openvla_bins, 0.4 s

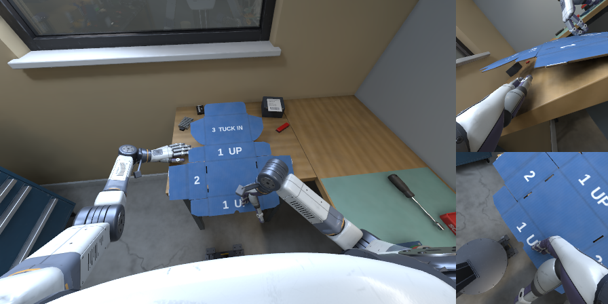R 91 221 618, 11 93 36, -45 -27 85, 96, tips 15 -12 123, 21 101 126, 4 106 125, -12 106 122, -28 104 102. L -254 56 820, 40 43 81, -84 52 14, 30, tips 55 -104 74, 27 -143 97, 4 -154 102, -18 -145 97, -40 -122 85. Base. Head -7 52. Camera 1502, 0 -62 -79

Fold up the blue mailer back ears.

128 128 128 128 128 128 255 128 128 128 128 128 128 128 128 128 128 129 127 128 128 128 167 128 131 130 136 130 80 128 128 128 128 128 128 128 128 128 128 128 128 128 128 128 128 128 128 128 128
